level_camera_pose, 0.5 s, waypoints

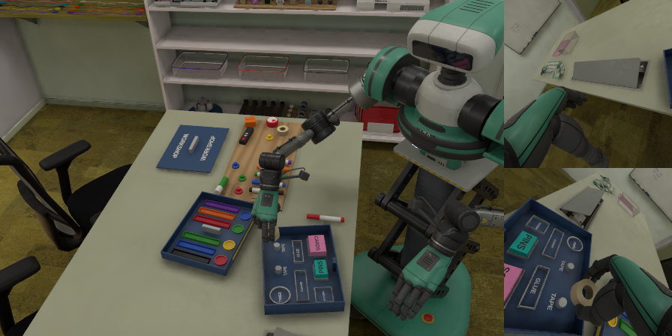R -6 1101 1041, 0 100 0, -25 0 -97, 41, tips 15 18 124, 24 73 125, 6 74 125, -10 42 56, -22 42 51. L 307 950 684, -1 100 -1, 79 1 62, 96, tips 15 12 123, 21 -106 124, 4 -106 125, -13 -107 122, -28 -104 102. Base. Camera 1196, -4 63 78, 100 6 0
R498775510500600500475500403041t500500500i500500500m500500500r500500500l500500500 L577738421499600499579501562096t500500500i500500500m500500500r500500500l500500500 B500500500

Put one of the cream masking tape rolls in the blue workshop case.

R502781490500600500475500403027t501515497i499493498m500492498 L577738421499600500579501562096
